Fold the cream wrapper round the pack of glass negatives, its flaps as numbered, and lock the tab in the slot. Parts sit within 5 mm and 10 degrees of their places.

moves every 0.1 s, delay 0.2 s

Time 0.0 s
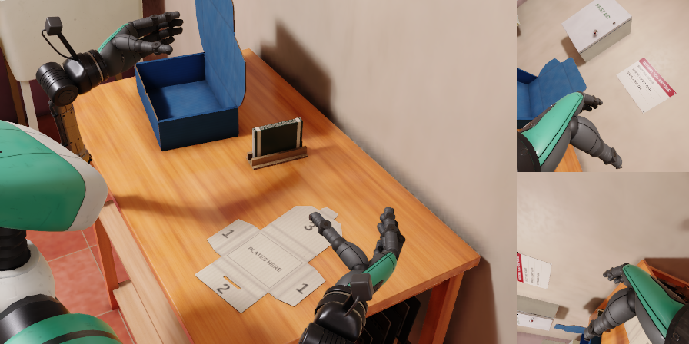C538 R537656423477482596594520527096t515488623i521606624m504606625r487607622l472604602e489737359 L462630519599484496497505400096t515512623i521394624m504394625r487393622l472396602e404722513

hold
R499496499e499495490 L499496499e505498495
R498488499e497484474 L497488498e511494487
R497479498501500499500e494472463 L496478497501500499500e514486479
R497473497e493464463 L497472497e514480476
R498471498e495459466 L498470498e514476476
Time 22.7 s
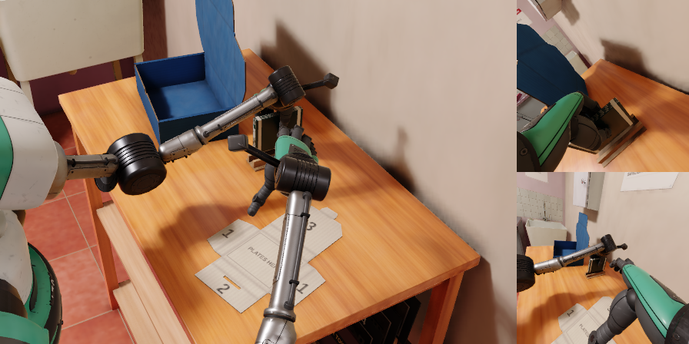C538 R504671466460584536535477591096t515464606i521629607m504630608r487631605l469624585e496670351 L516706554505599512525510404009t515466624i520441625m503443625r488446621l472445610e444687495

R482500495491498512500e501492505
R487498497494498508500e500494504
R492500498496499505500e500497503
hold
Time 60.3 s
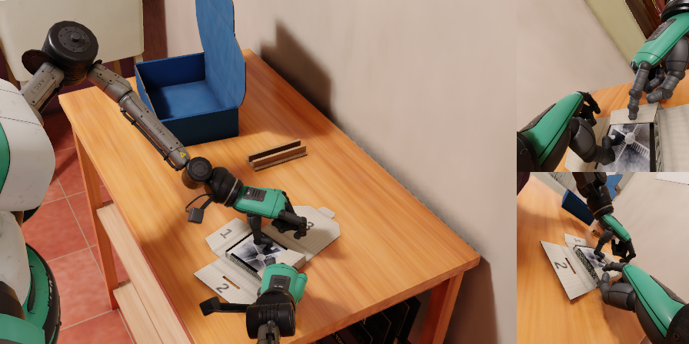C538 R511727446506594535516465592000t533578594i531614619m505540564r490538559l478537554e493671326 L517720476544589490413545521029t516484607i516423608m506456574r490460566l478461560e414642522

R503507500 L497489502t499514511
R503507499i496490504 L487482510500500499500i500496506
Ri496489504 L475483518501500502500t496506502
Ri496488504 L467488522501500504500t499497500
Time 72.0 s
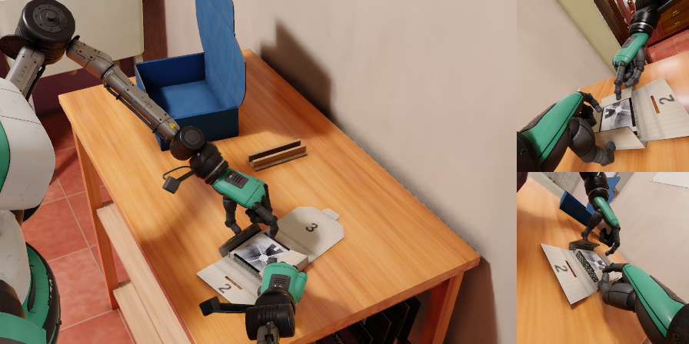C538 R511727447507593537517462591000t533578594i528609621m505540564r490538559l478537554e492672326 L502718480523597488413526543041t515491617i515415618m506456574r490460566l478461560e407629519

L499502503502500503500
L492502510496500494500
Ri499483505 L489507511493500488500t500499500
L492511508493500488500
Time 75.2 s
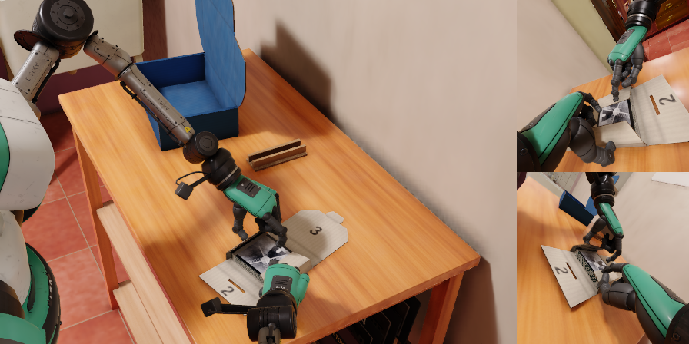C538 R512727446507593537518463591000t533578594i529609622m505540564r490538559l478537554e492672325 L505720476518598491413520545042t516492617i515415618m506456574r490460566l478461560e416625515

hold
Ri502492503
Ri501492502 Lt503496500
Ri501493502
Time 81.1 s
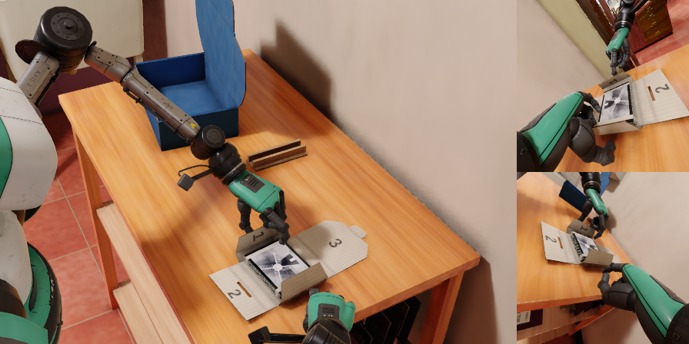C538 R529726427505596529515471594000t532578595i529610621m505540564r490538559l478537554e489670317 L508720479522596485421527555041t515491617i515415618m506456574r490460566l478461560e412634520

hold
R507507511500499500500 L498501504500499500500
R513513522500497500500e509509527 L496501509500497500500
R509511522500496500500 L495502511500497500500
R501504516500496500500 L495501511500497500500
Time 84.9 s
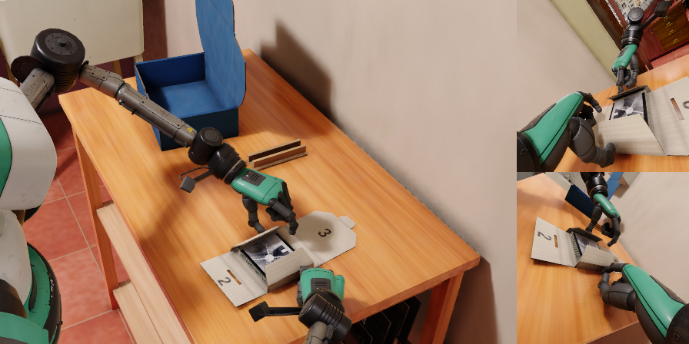C538 R527730444502596529507470595000t532578595i528607621m505540564r490538559l478537554e493673332 L512719483537590478423543547043t514493617i515415618m506456574r490460566l478461560e406647524

R500500496 L494499507t503496500
R502499491500501500500i503505499 L492499510500500501500
R500495487501505500500i502504499 L491496510501501502500
R492488485503510499500i500502500e498477477 L492490506502502503500t500501500
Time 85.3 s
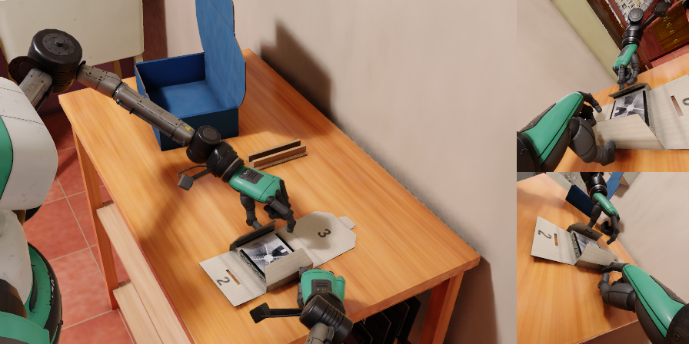C538 R527730443502596529507471595000t532578595i530610621m505540564r490538559l478537554e493674331 L511719485537590478423543547040t516490617i515415618m506456574r490460566l478461560e404648525

R483484486505513499500i498498501e498469475 L494486500502503503500t499502500
R477485492506512499500i497497501e495482477 L498486495502504503500t498502500
R475489498506510500500i498497501 L501490492502503503500
R478490503506509499500 L504492490502503503500t499501500
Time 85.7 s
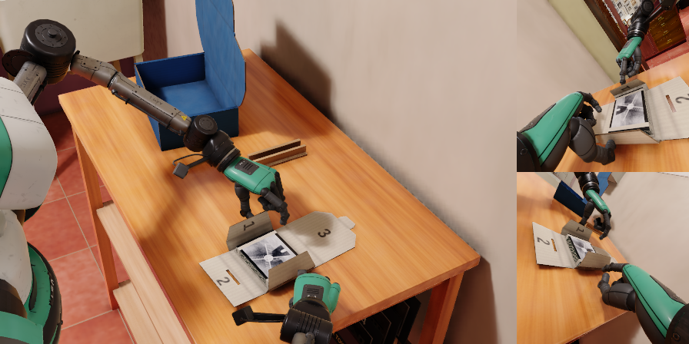C538 R523725438508594533520466592000t532578595i530612621m505540564r490538559l478537554e492666323 L508715487533592479423539550040t516490617i515415618m506456574r490460566l478461560e402642524

R484494508504508499500 L506497486502505503500
R487498513501506499500 L508500483502507502500e518496495
R488501515499504500500 L509506483502508503500e523500494
R489504514498504501500 L509509484503509504500
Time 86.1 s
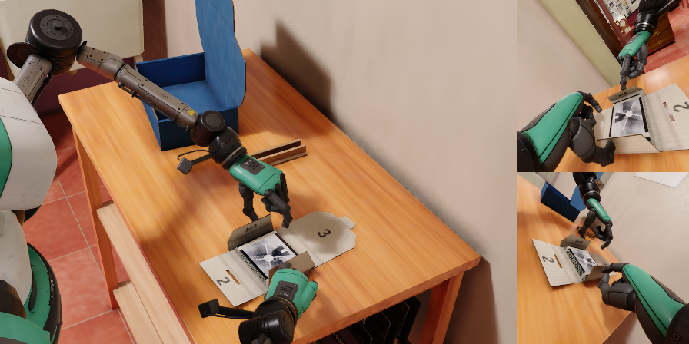C538 R515722440513591538530459586000t532578595i529610621m505540564r490538559l478537554e489673317 L510713482528594480425534556041t515492617i515415618m506456574r490460566l478461560e407636522

R491507512497503501500 L507510487505510505500
R493510509496501501500 L505510489506509505500
R496511505497500501500 L503512493506507505500
R498511502497500501500 L501513496505505505500
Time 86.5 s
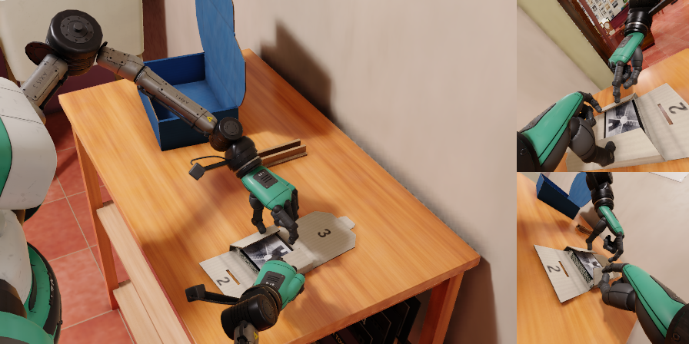C538 R511724445514593535535463586000t532578595i529610621m505540564r490538559l478537554e489679322 L513716476519596482431526568041t515492617i515415618m506456574r490460566l478461560e417635519

R501508499 L500509499503503503500t500500501
R502504498i500498501
R502503498i500497501
Ri500496502
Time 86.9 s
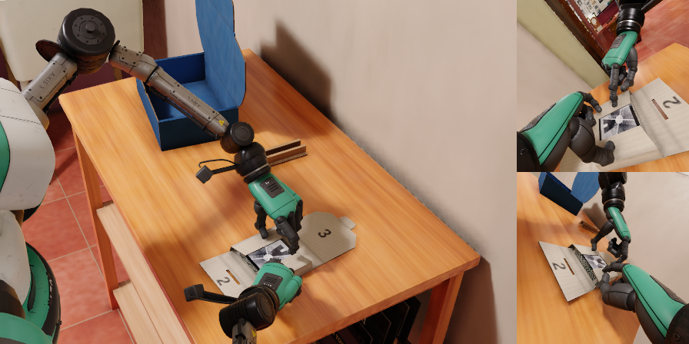C538 R510727445513594532535465587000t532578595i529612620m505540564r490538559l478537554e489680325 L513719474512598487435518573040t515491616i515415618m506456574r490460566l478461560e425632514

R502502499i499495502 Lt501502501
Ri499494502
hold
Ri498493502 Lt501503501
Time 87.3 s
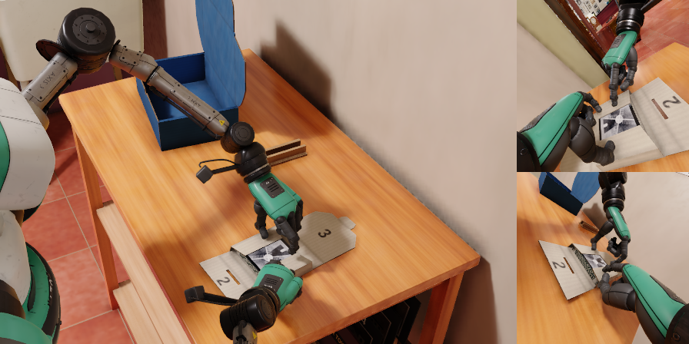C538 R510727445513594532535465587000t532578595i530613620m505540564r490538559l478537554e489680324 L513719474512598487434518573040t515490617i515415618m506456574r490460566l478461560e425632514

Ri498493503
Ri498493503 L499505501t500503502
R502501498i498492503 L498504502
R503501496 L497505503499500500500t500504502
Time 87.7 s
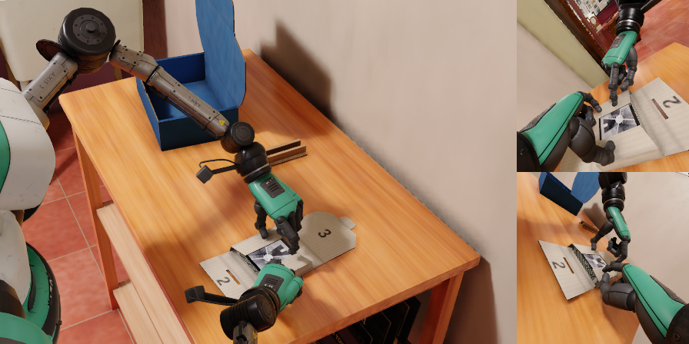C538 R510727445513594532535465587000t532578595i529612620m505540564r490538559l478537554e489680324 L513719474512598487434518573040t515491616i515415618m506456574r490460566l478461560e425632514

R504501495i498492503 L497506504501501502500t500505502i500499501
R504502495i499492503 L498506502504502504500t500511506i500496506
R503504497i499492503 L500505499506502506500t501511506
R502505499 L501507498507502507500t503511505
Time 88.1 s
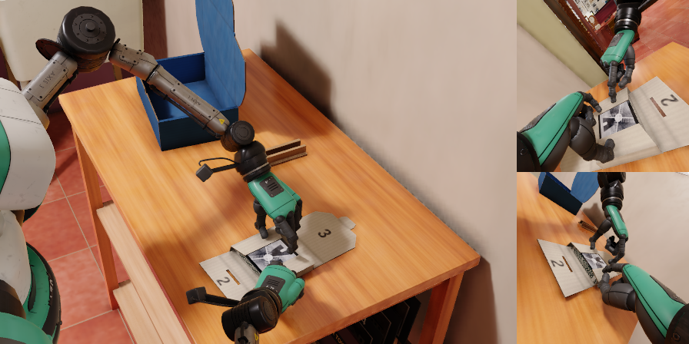C538 R511727444513594532535465587000t532578595i529611621m505540564r490538559l478537554e489679323 L512719475510599489435515574037t516487618i515414619m506456574r490460566l478461560e425631514

L501510499507502506500t501509501i500500501e514495488
Ri499491502 L500511500505502504500t501509500
L499510502502501502500t500508499
Lt500508499
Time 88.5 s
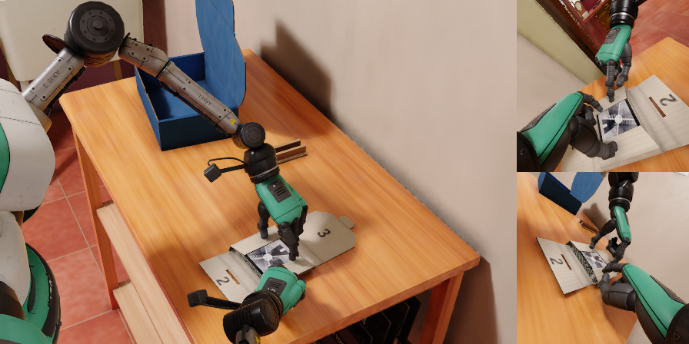C538 R511727443513594533535465587000t532578595i529611621m505540564r490538559l478537554e489680323 L513719473501600500437501577043t516492624i515411624m506456574r490460566l478461560e431625507

Ri499491503
Ri499490503 Lt500503499
Lt500501500
Ri499491503 Lt500499500i500503500
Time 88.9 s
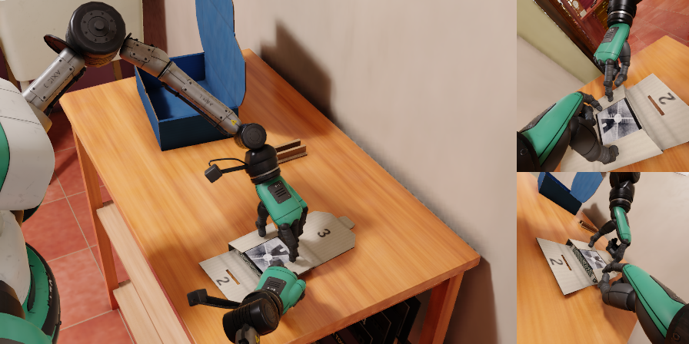C538 R511727444513594533535465587000t532578595i528610621m505540564r490538559l478537554e489680323 L513719474501600500437500578051t516498623i515409624m506456574r490460566l478461560e432625506

R500503500 L499507502t499495496i500505496e500505503
R500501501i499490503 L499505502t499495501i500505500r500500499l501500499e498505504
R499501502i499491503 L499504503t499495501m500500498r500500498l501499498e498505504
R498501503 L498504503t499496499i500505499e497505505
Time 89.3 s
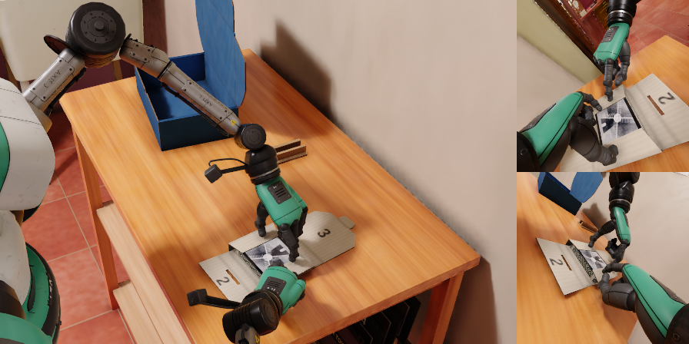C538 R511727444513594533535465587000t532578595i528609621m505540564r490538559l478537554e489680323 L512720474501600500437500578048t516496621i515411621m506456574r490460566l478461560e432625507

R497501504i500492503 L498506503m500500497r500500498l500500498
R497502504
R498504503i501495502 L500506501l500500499
R499505501 L500507501t500501499i500498499m500500504r500500502l500500502
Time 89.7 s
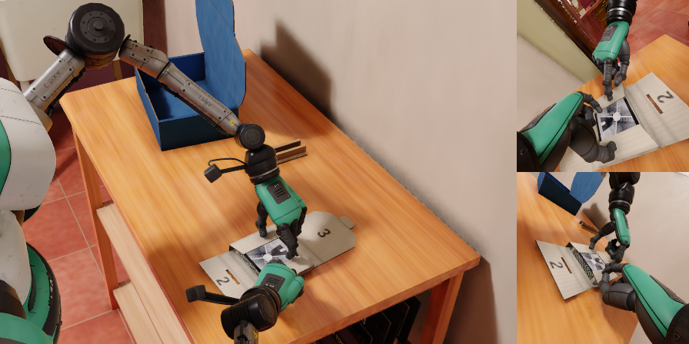C538 R511726445513594532535465587000t532578595i527607622m505540564r490538559l478537554e489680324 L512720474500600501437499578040t516491620i515416621m506456571r490460564l479461558e431626508

R500506500i502495502 Lt499502499m500500504l500500502
R500505500499500501500i502495502 Lt499502499i500497499r500500502
Lt498502499i500496499r500500501
Ri502495501 Lt499502499
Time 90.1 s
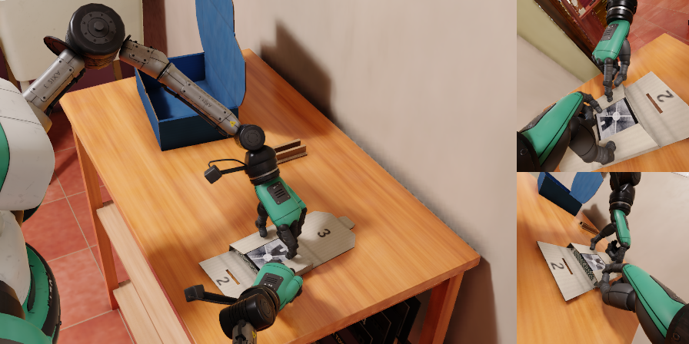C538 R510726445514593533535464587000t532578595i528609622m505540564r490538559l478537554e489680324 L512720474500600501437499578040t515491618i515417619m506456574r490460565l478461559e431626508

R501500501500500500500i501494501 L501500501500500500500
Ri502496501 Li500495500
hold
Ri501499500
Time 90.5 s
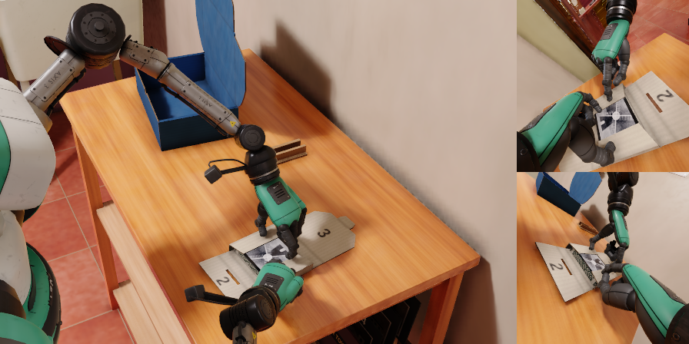C538 R511726446514593534536463586000t532578595i529606622m505540564r490538559l478537554e489681324 L512720475500600502437499578042t515492617i515415618m506456574r490460566l478461559e431626508

Li500499501
Ri500499500 Lt500500501
R500503500498499500500i500499500 L500503501499500500500i500500501
R499505500497499500500 L499506501498500500500t500499501
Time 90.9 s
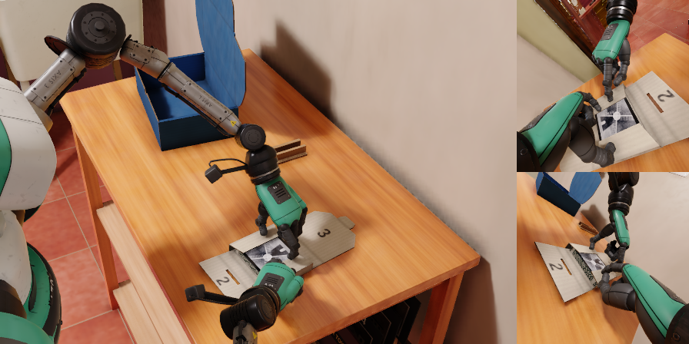C538 R511726446514593534536464586000t532578595i530607622m505540564r490538559l478537554e489681324 L512720475500600502437499578044t515493617i515412619m506456574r490460566l478461559e431626508

R499506500i500499501 L499507501t500500501i500501500
R499506500498500501500 Lt500501501
L499507501
Lt501502501
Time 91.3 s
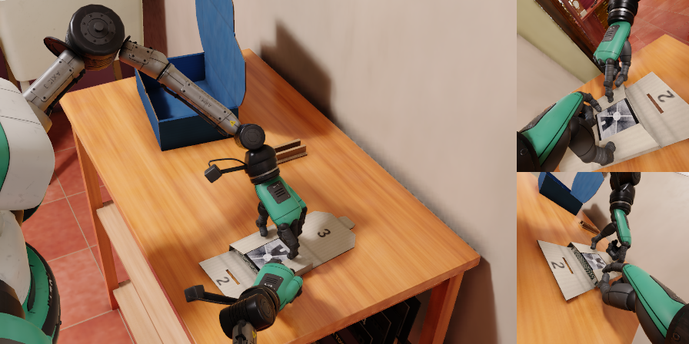C538 R510727445514594532535465587000t532578595i529611621m505540564r490538559l478537554e489680325 L512720475501600500437500578042t514492618i515413619m506456574r490460566l478461559e431627509

hold
R501503501 L499506502
R501502501i500494502 L499503502i500500501
R500502502 L498502502
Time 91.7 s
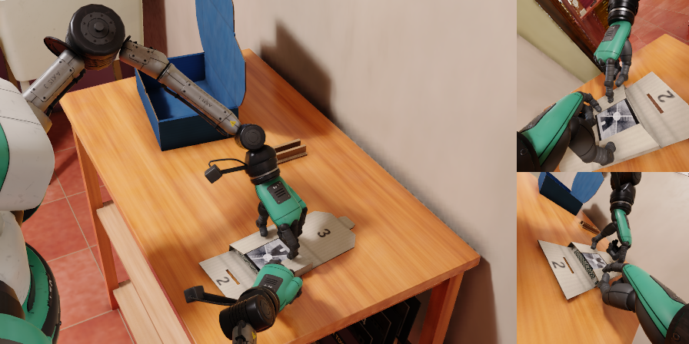C538 R510727445513594532535465587000t532578595i529612621m505540564r490538559l478537554e489681324 L512720475500600501437500578042t514492618i515414619m506456574r490460566l478461559e431627508

R499502503i499494502 L498501503
L498502503t501502500
L499504502
R496496498i500495502 L499505501t501502500
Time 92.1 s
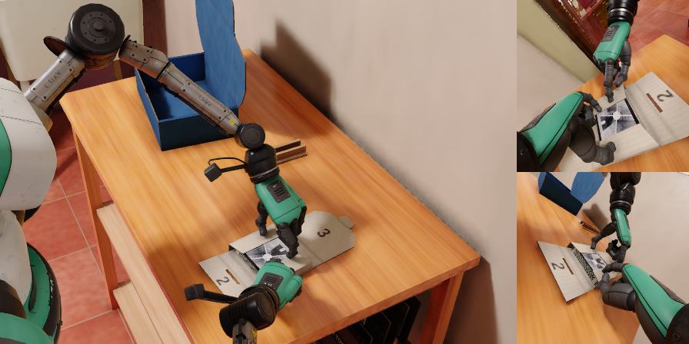C538 R510727446513594532535465587000t532578595i529610621m505540564r490538559l478537554e489680325 L512720475500600500437500578043t515492619i515413620m506456574r490460566l478461559e431627509

R488484492497500501500 L499508501i501501500
R479479487497500501500i500495502 L499509501
R470484484497500501500i500502499
R464493483i500504498 Lt501501500
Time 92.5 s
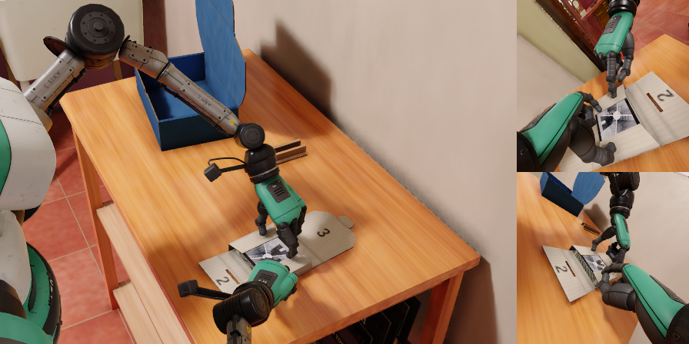C538 R507722443513595530535467588000t532578595i529606623m505540564r490538559l478537554e489679324 L512720475501600500437500578043t515493618i515414619m506456574r490460566l478461559e430627509

R462496484498500501500e493501485 Li500501500
R461500485e493502487
R461504486498500501500e493505490
R466513493e494513497
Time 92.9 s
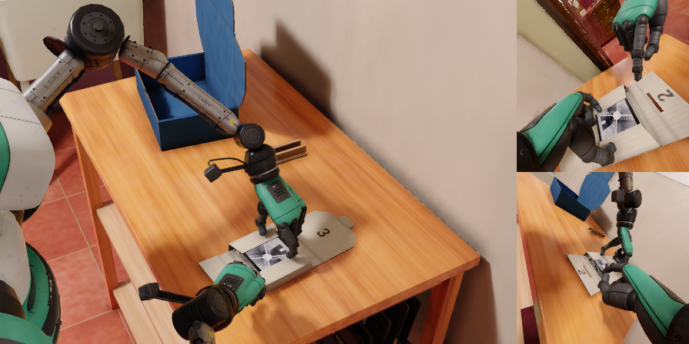C538 R491719436512595528536470588000t532578595i529609621m505540564r490538559l478537554e487678317 L512720475501600500437500578043t515493618i515414619m506456574r490460566l478461559e431627509

R475526503e495520507
R485528508 Lt501500501
R494520506
R499510502
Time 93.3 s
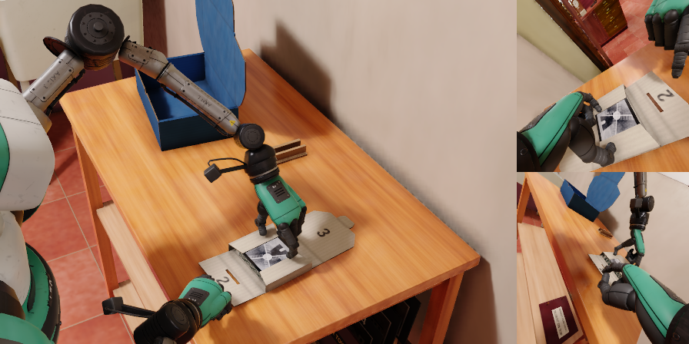C538 R478726434511596526536471589000t532578595i529609621m505540564r490538559l478537554e484683315 L512720475501600500437500578043t515493618i515414619m506456574r490460566l478461559e431627509

R501505500
Li500502500
hold
hold
